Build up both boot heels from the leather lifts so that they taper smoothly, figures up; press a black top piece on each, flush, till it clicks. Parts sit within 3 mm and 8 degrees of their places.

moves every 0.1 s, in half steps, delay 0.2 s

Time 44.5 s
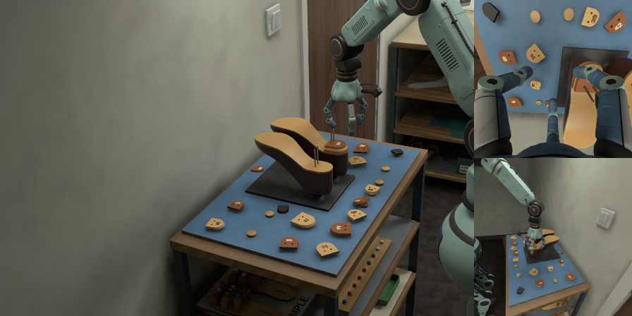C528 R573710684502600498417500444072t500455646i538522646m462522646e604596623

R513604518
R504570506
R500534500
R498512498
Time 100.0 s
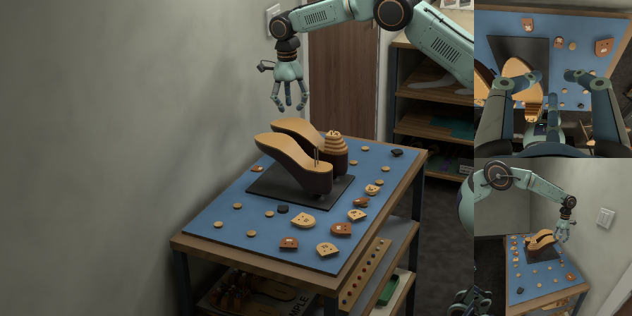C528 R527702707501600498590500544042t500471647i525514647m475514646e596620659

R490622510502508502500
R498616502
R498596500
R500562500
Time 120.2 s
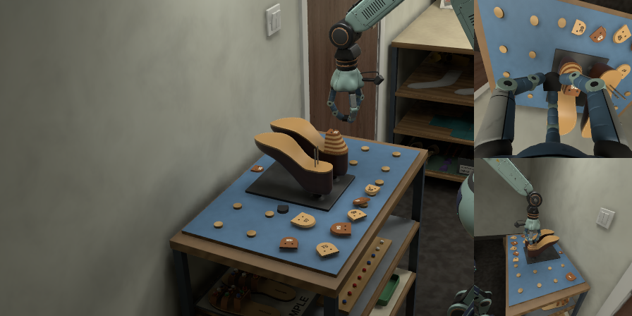C528 R568697674504600499421502439026t500477645i517510645m483510645e626583637

R472510485500512500500
R492510496
R500506500m512494494
R500504502498500502500
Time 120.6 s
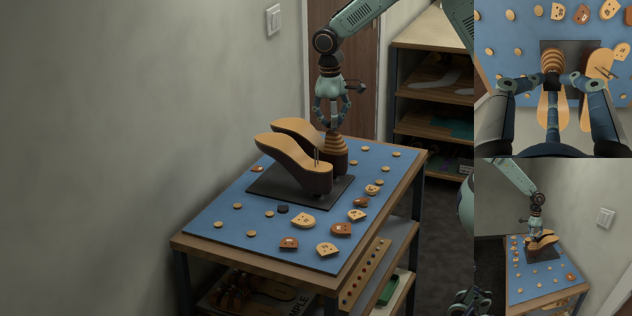C528 R558699668504600498413503451026t500477645i517510645m483510645e619586636

hold
hold
hold
hold
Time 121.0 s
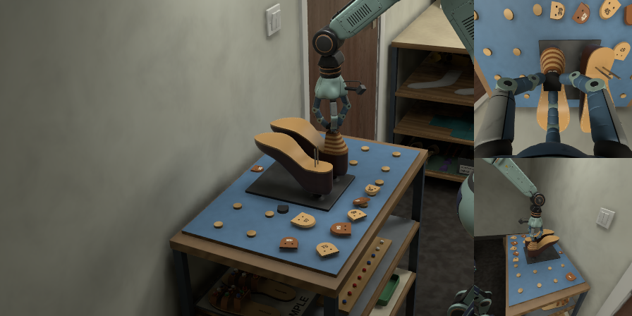C528 R558699668504600497413502451026t500477645i518510645m483510645e619587636

R500504498502500500500
R498508498
R498508500
R498508500
R500508500
R500508500
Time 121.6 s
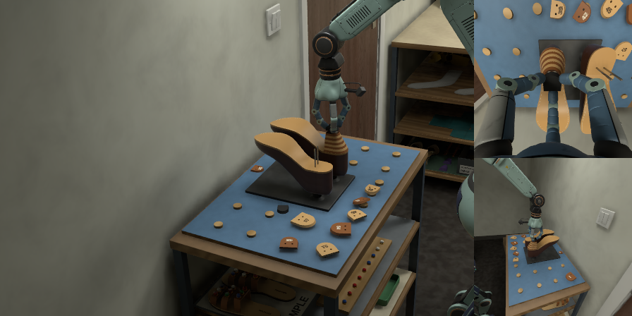C528 R558701668504600498413502451026t500477645i518510645m483510645e618587636

hold
R500504500
hold
R500504500
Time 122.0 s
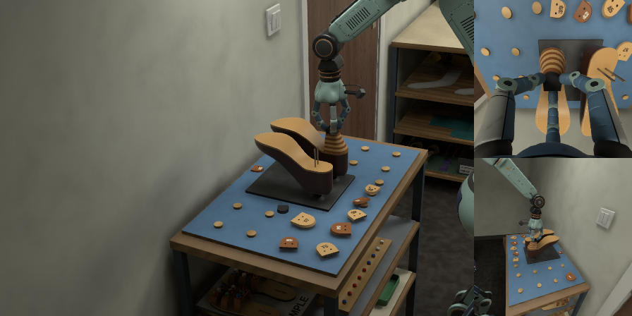C528 R558702668504600498413502451026t500477645i518510645m483510645e617587637

hold
hold
R500500500
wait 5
R500506500t500515493i481489490m518489489
R500510500t500522489i473485483m527484482
R500512500t500523488i473484482m527484481
R500516500
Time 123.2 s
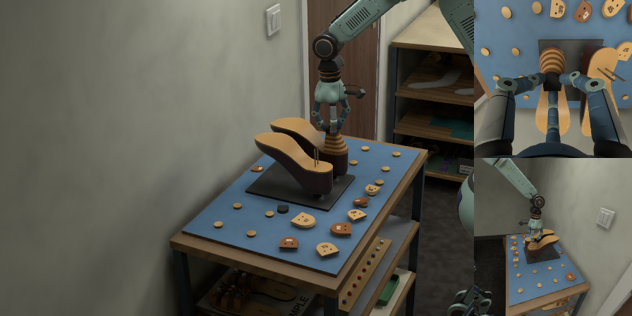C528 R558702668504600498413502451025t500478645i518510645m483510645e617587637

R500518500t500522489i473484482
R500522500m526484482
R500524500
R500528500
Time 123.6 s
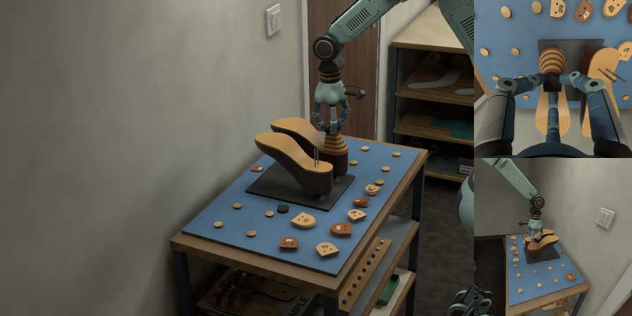C528 R558703668503600498413502451024t500478645i517510645m484510644e617588637

hold
hold
R500522500
R500516500
R500510500
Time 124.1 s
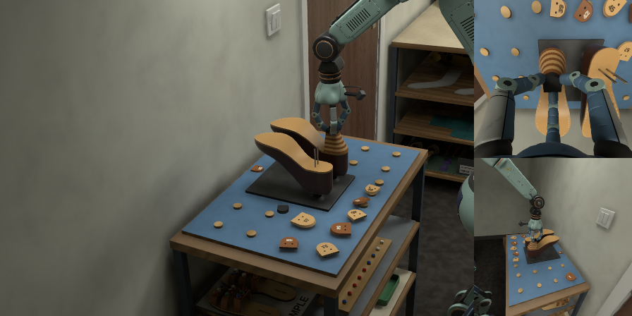C528 R558703668503600499413502451024t500478645i517510644m484510644e617588637

R500506500
R500502500
R500498500
R500498500
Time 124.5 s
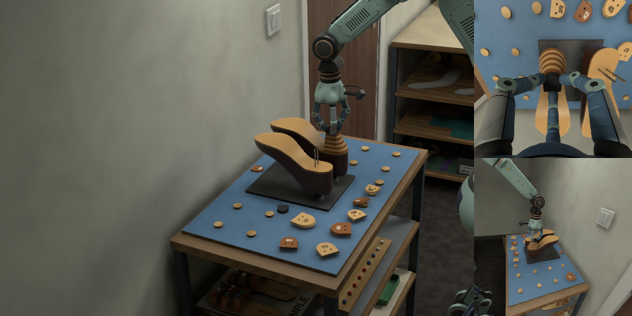C528 R558703668504600498413502451024t500478645i517510645m484510644e617588637

R500498500
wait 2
Rt500512495i485492492m514492492
Rt500500499i499500500m501500500
R500488500t500499500i501501500m499501500
R500474500
R498464514500498500500t500499500i501500499m499500499
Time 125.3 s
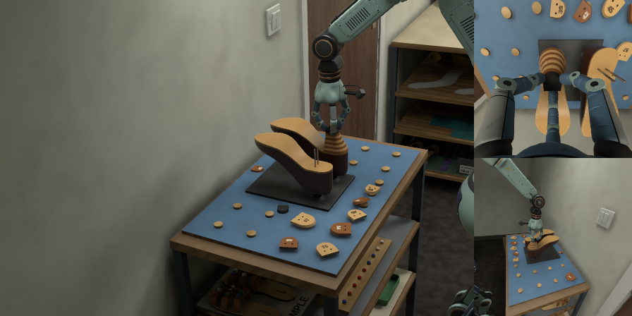C528 R558702668504600498413502451027t500477645i518510645m483511645e617587637

R495462542500496500500t500487501i512507501m487507501
R490470576500492500500t500479502i520511502m480511502
R485486606500490500500t500483501m482510502
R484498627502488502500i511506501m489506501
